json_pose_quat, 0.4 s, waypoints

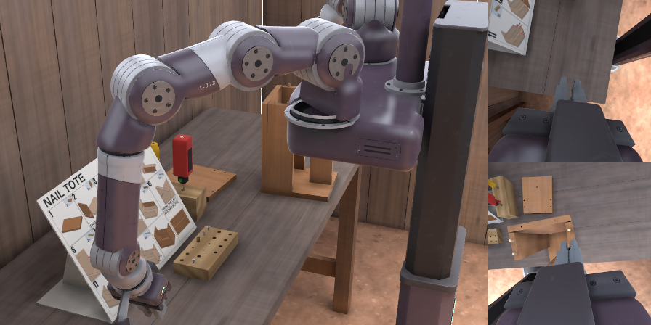R 305 -543 1096, 44 3 -90, 7 -100 0, 6. L 314 368 889, 1 -52 -85, -100 0 -1, 13. Base. Camera -205 1259 1663, 33 -85 -42, -93 -36 0
{"right": {"position": [0.305, -0.543, 1.096], "rotation": [0.009, -0.974, -0.033, -0.225], "gripper": 0.006}, "left": {"position": [0.314, 0.368, 0.889], "rotation": [0.186, 0.680, -0.682, 0.195], "gripper": 0.013}, "base": [0.000, 0.000, 0.000]}

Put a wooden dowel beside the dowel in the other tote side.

{"right": {"position": [0.306, -0.546, 1.077], "rotation": [0.007, -0.975, -0.033, -0.221], "gripper": 0.000}, "left": {"position": [0.314, 0.369, 0.889]}}
